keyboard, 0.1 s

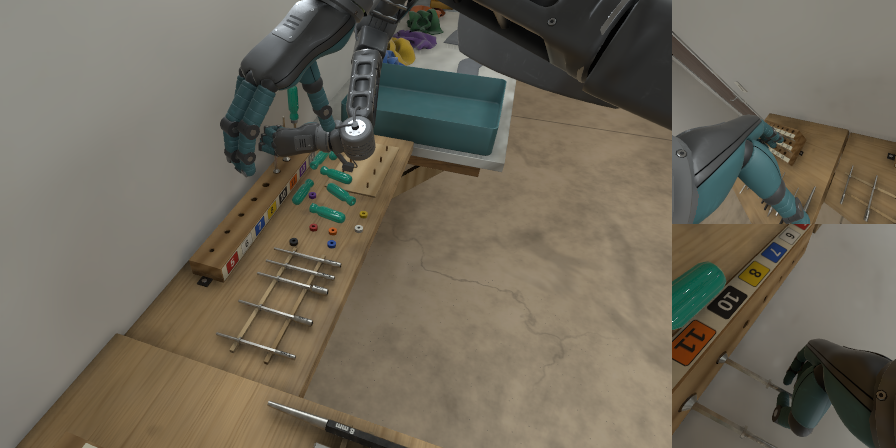R -153 526 936, -62 13 78, -78 0 -62, 5, tips 18 33 106, 18 61 108, 6 44 72, -10 41 64. L -55 246 431, 0 100 0, 79 0 61, 96, tips 15 12 123, 21 -106 124, 4 -106 125, -13 -107 122. Base. Camera 667, 0 65 76, 100 0 0

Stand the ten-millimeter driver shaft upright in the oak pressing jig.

R> d5 r2 s12 middle 0 0 1
